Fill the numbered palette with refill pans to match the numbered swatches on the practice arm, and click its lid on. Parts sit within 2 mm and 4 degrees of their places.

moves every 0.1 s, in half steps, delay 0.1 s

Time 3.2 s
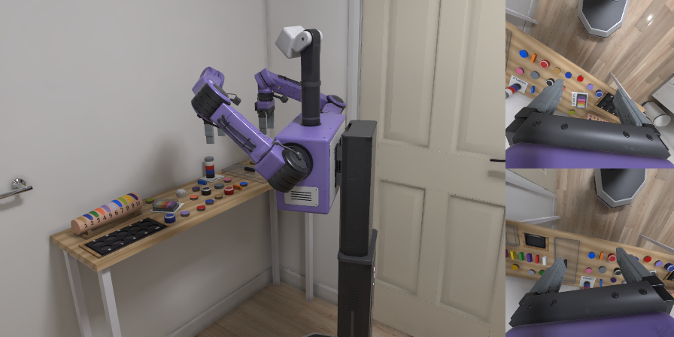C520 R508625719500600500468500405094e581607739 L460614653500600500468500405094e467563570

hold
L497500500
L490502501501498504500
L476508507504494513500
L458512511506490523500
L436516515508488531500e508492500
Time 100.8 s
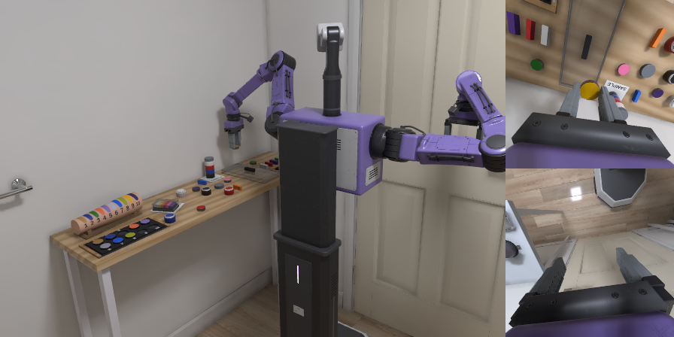C520 R679625635500600500423500563094e671606559 L468657772500600500446500416035e527557732

R498500504 L496502500 B500500558
B500500568
L496500498 B500500574
R500500500 B500500576
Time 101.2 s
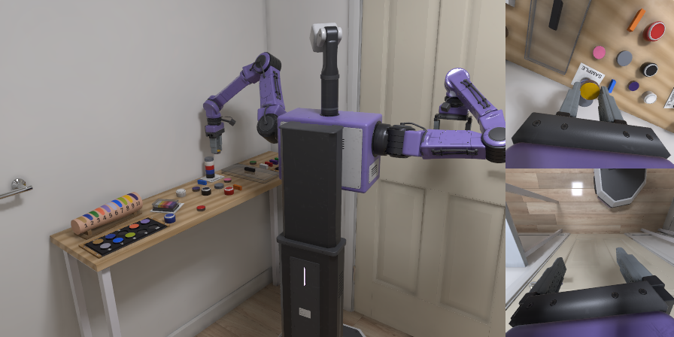C520 R676625657500600500413500549094e681607577 L445657755500600500461500408035e511557726

B500500574
B500500568
B500500559
B500500548
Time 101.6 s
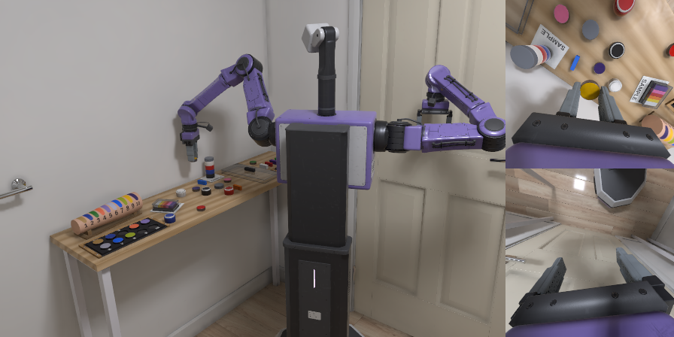C520 R668625681500600500405500530094e689607605 L421657729500600500481500402035e492557714

L502498501 B500500534
R501500498 B500500518
L503498504
R504500497
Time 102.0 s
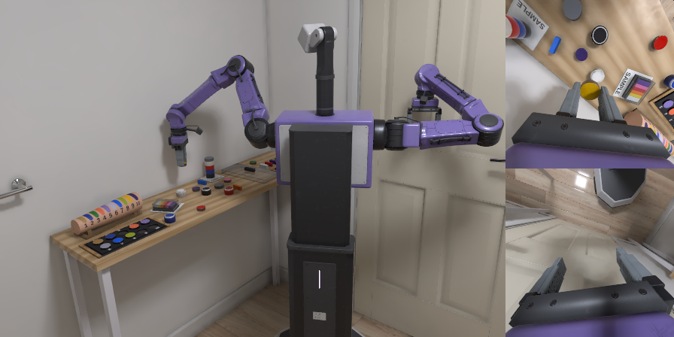C520 R663625690500600500402500522094e691607619 L414657717500600500490500401035e484557707

hold
L502500501
hold
hold
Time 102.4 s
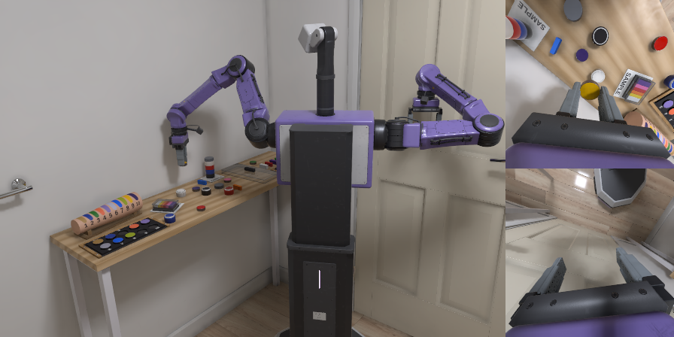C520 R664625689500600500402500522094e691607619 L414657717500600500489500401035e484557707

L500500500
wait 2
L494496477
L487494454500498500500
L479496421500496500500
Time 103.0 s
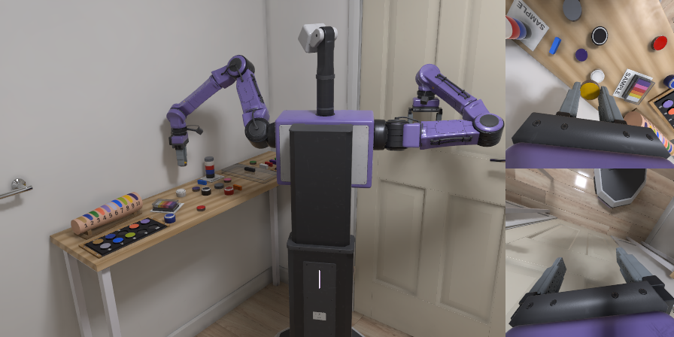C520 R664625690500600500402500522094e691607619 L414657716500600500489500401035e484557707

L473500397500494500500
L467508381500494500500
L465512376500494500500e452496467
L464518373498494499500e446502469
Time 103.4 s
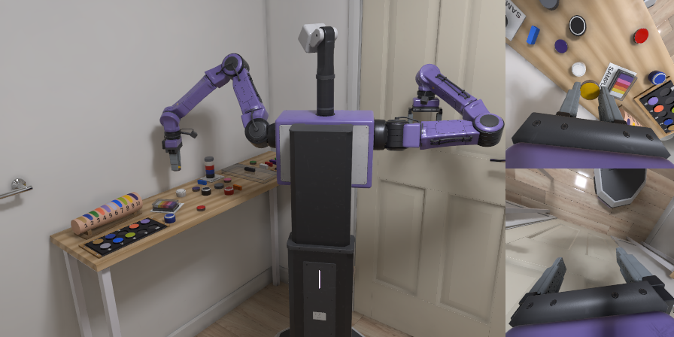C520 R664625689500600500402500522094e691607619 L409657699500600501492501400035e479554701

L464520373498494499500e443508470
L465524371498494499500e441518480
L465524371499494502500e437530491
L464526373499494502500e435540497
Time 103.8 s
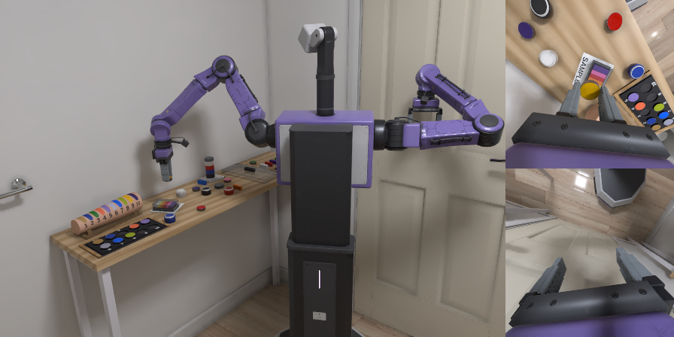C520 R664625689500600500402500522094e691607619 L403661677501600501496501400035e469555696

L463528375499494502500e428548496
L464530373497494501500e424558492
L464532373499494502500e423562484
L464534373499494502500e421572479
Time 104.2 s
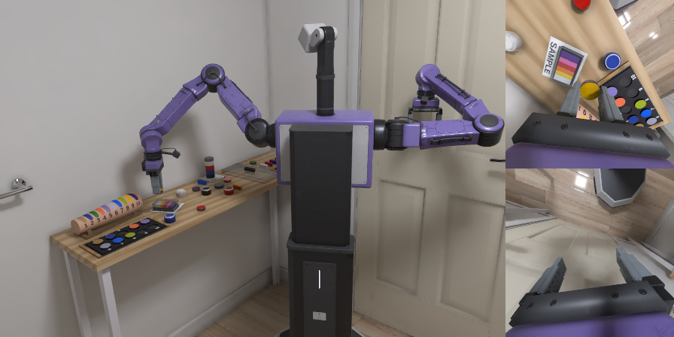C520 R664625689500600500402500522094e691606619 L397666656501600500499500400035e457563695

L465536376499494502500e419580474
L466540379497494501500e420594472
L466544383499494502500e424606469
L472556399e434608467
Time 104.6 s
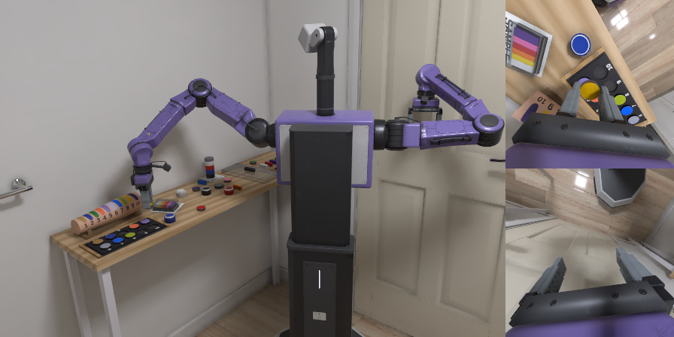C520 R664625689500600500402500522094e691606619 L392672635501600500503500400035e444576690

L477562420499496502500e449590464
L486560451499496502500e466570474
L494548477e480548486
L499530493e490532497
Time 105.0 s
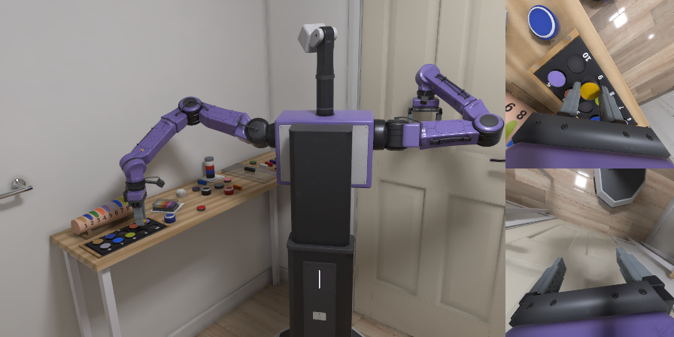C520 R664625689500600500402500522094e691606619 L388683622500600500506500400035e433594684

L500514500500498500500e496514498
hold
hold
hold
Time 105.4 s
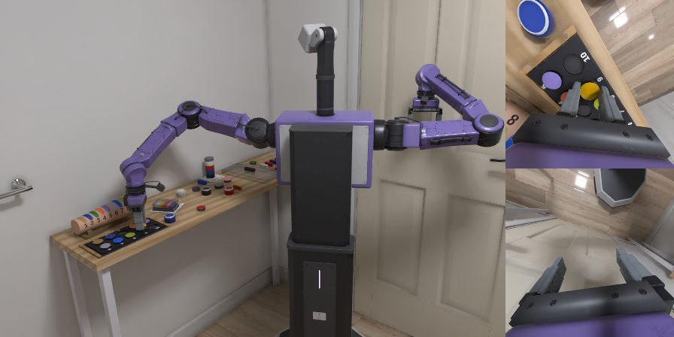C520 R664625689500600500402500522094e691607619 L388685622500600500506500400035e433596684

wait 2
L499508502
L498518504
L499524502
L499524502
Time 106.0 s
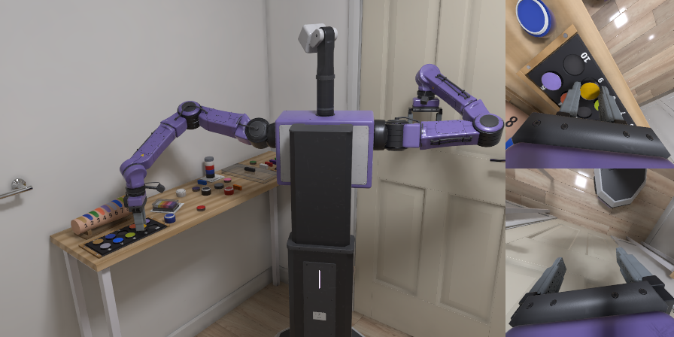C520 R664625689500600500402500522094e691607619 L388686622500600500506500400035e433596684

L498516499
L500510500500500500510
L500504500500500500509
hold
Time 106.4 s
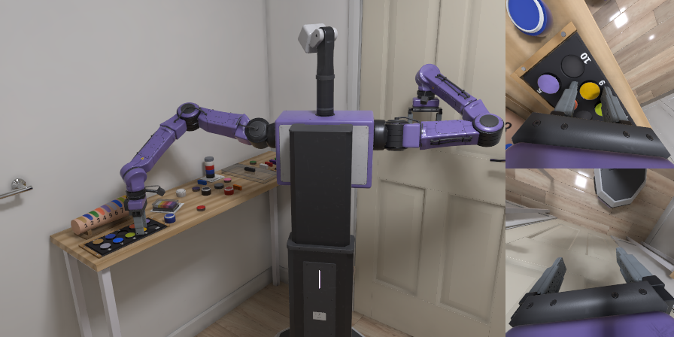C520 R664625689500600500402500522094e691607619 L388689622500600500506500400045e432598683

hold
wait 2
L500482500
L503462504
L514442522
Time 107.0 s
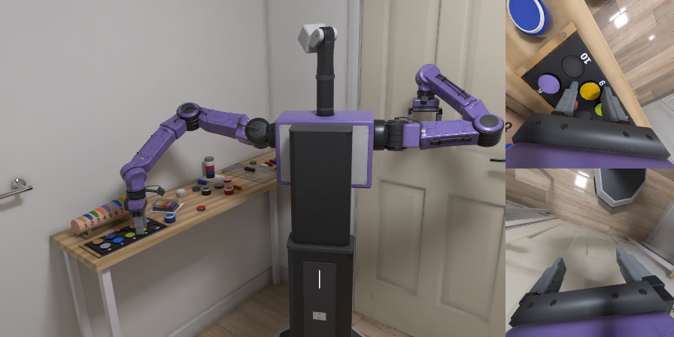C520 R664625689500600500402500522094e691607619 L388688622500600500506500400044e432597683

L526436546500500500504
L545448580
L558464604
L567480622
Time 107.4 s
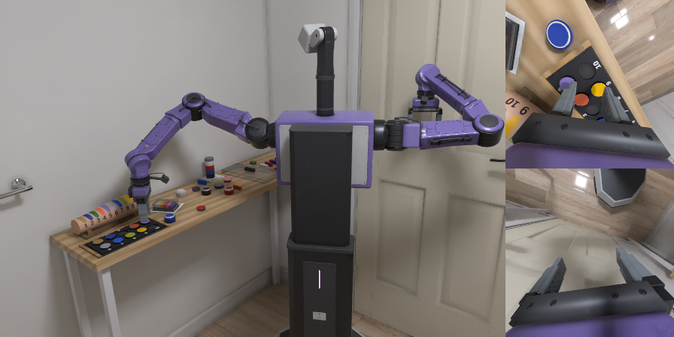C520 R664625689500600500402500522094e691607619 L392678631500600500507500400048e437589690

L570488626
L571492628e589450577
L571494627
L571494627
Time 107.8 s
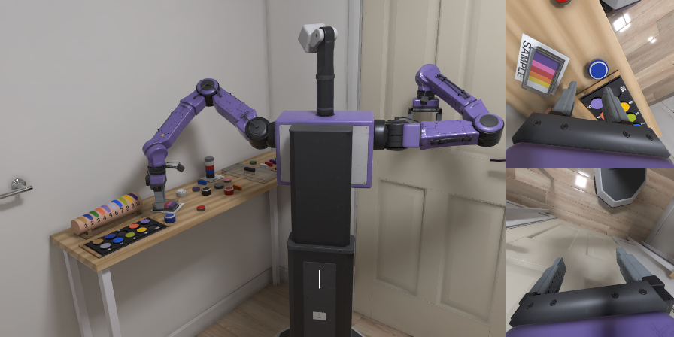C520 R664625689500600500402500522094e691607619 L404676652499600500507500400048e451578703

L571496627
L571494628e610470552
L571492628e614474545
L571490627e618482540
